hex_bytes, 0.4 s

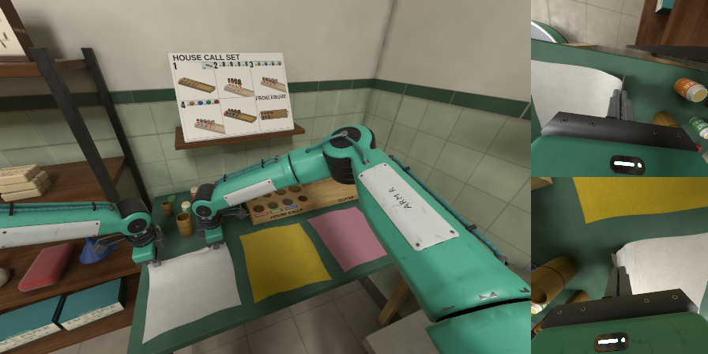R -165 553 454, -5 99 11, 34 12 -93, 2. L -333 554 390, -4 99 9, -33 -10 94, 2. Base. Head -15 32. Camera 1427, 0 53 85, 100 0 0

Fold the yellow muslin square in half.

7F496F6929457F87FCFFF7FF68E68E69F7FA802FFF800800800800800
